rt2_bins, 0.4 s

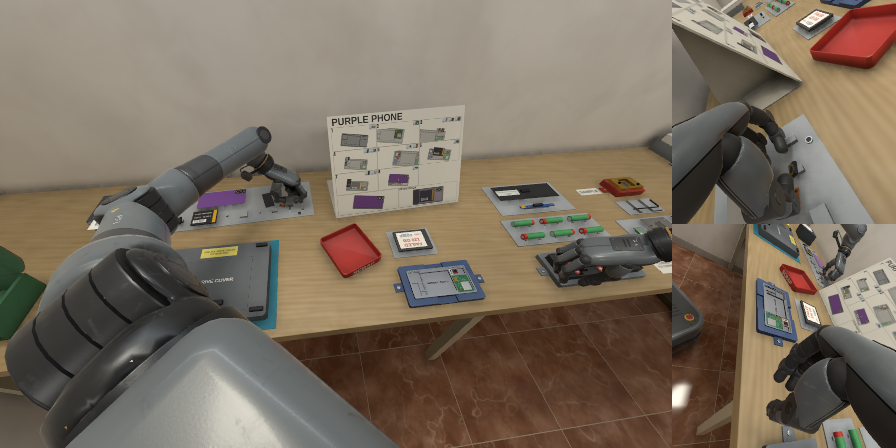R 651 -221 100, 0 -1 -100, -24 97 -1, 21, tips 17 28 124, 25 66 125, 6 66 125, -14 66 121. L 513 521 21, -10 -7 -99, -72 69 2, 12, tips 17 -27 108, 26 -66 109, 6 -44 75, -13 -40 66. Base. Head 36 49. Camera 113 46 606, 53 38 -76, 59 -81 0

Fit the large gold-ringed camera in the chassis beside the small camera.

0 128 128 128 128 128 128 198 128 128 128 128 128 128 128 128 128 128 128 128 129 130 128 110 153 121 224 128 128 128 128 128 128 128 128 128 128 128 128 128 128 128 128 128
